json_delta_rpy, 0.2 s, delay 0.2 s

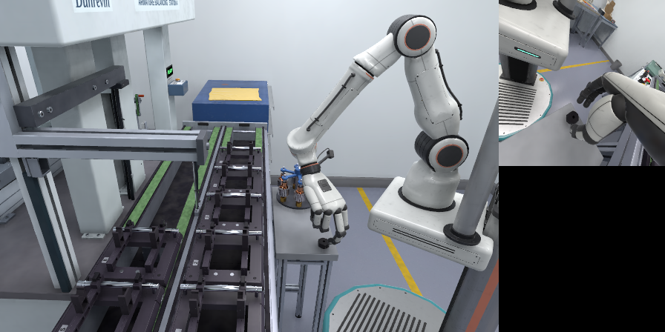R 286 261 848, 1 -1 -100, -91 41 -1, 58, tips 21 27 176, 33 106 178, 9 106 178, -14 57 93, -31 55 84. Base. Camera -21 1088 1494, 54 -72 -44, -80 -60 1

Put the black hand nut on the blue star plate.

{"arm": {"position": {"x": 1.0, "y": -1.1, "z": -18.1}, "grip": 0.40, "thumb": {"thumb_x": -0.1, "thumb_y": 4.3, "thumb_z": 0.0}, "index": {"index_x": 0.0, "index_y": -2.0, "index_z": 0.0}, "middle": {"middle_x": 0.0, "middle_y": -3.0, "middle_z": 0.1}}}
